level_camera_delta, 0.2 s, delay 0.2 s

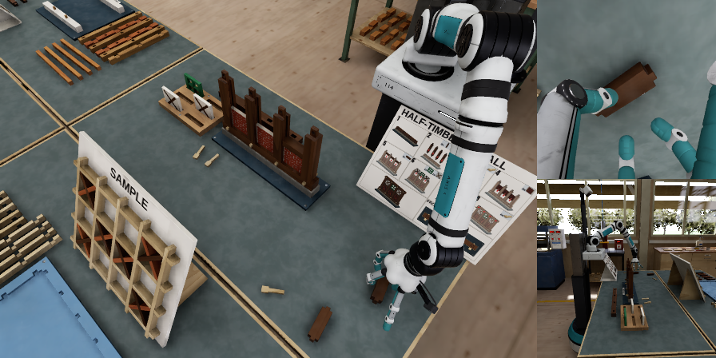R 305 943 351, -18 98 11, -84 -21 49, 51, tips 0 -28 146, 116 -38 126, 21 30 147, -21 29 147, -115 -38 127. Base. Camera 1007, -1 81 59, 100 1 0

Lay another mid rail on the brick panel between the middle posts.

R500512500500500500501i500500500m500500501r500500500l500500500 B500500500
